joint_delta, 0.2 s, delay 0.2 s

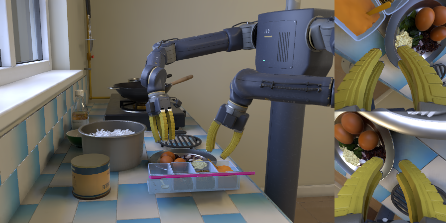R joints 80 18 -99 77 -104 71 -148, 648 7 61, -3 34 -94, 7 -94 -34, 29. L joints 58 49 -72 112 -139 84 -105, 566 211 63, 22 -26 -94, 60 -72 34, 28. Camera 1191 1002 397, -48 -86 -20, -88 48 1

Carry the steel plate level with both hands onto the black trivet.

R494496499494497493501499 L493498499494497492500499
